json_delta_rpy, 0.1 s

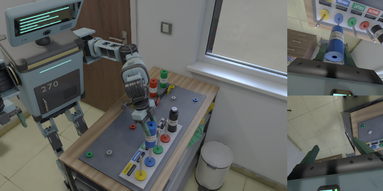R 375 -332 358, 9 1 -100, -17 99 0, 110. L 677 126 269, 36 9 -93, -26 97 0, 48. Base. Camera 1141 -373 1025, -55 54 -64, 70 72 0

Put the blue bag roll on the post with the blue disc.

{"left": {"position": {"x": 0.7, "y": 0.1, "z": -9.5}, "grip": 0.38}}
